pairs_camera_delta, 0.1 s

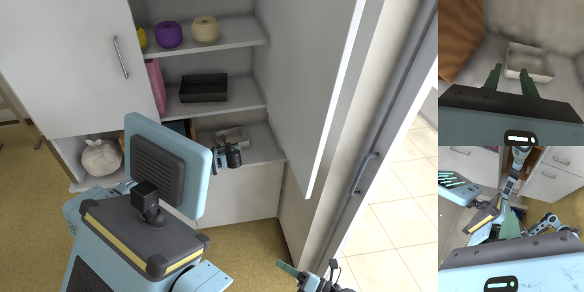R 192 369 882, -79 -35 50, 38 37 85, 0. L 26 -3 1436, -18 -28 94, 97 -22 12, 40. Camera 1108, -6 -71 -70

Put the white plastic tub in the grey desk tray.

R: position x=+0 y=+0 z=+0 grip=+1 | L: position x=-2 y=-5 z=+9 rotation rx=-1.2 ry=-1.9 rz=-2.0
